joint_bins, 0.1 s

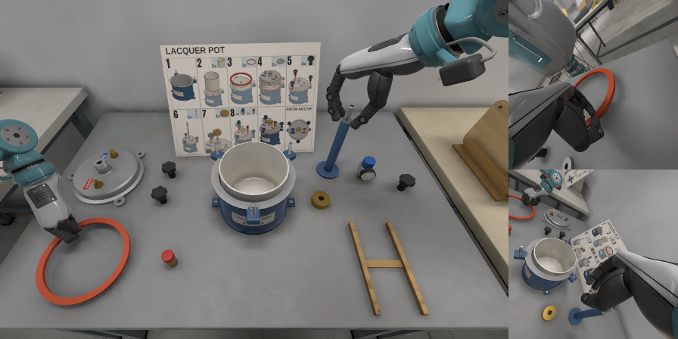R joints 97 52 -64 115 85 -76 19, 499 -159 1033, 0 0 -100, 71 70 0, 18, tips 15 30 124, 21 63 125, 4 63 125. L joints 68 63 -70 77 106 -100 -128, 412 410 782, 1 0 -100, 77 64 1, 0, tips 18 -36 106, 18 -57 109, 6 -44 64. Torso joints 229. Base. Head 0 50. Camera 178 0 1278, 64 0 -77, 0 -100 0

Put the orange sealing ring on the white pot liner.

128 128 128 128 128 128 128 48 128 128 128 128 128 128 128 128 128 132 129 131 132 130 123 135 1 128 128 128 128 128 128 128 128 127 128 128 128 128 128 128
